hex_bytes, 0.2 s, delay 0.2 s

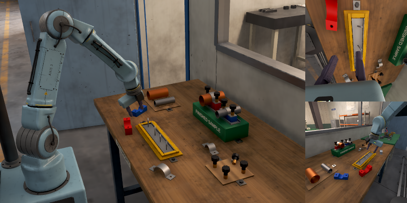R -88 625 1341, 21 95 24, 80 -31 51, 47. Base. Camera 774, -2 41 91, 100 6 0

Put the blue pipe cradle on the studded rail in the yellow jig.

9E27F29167A6878B5F58E800800800
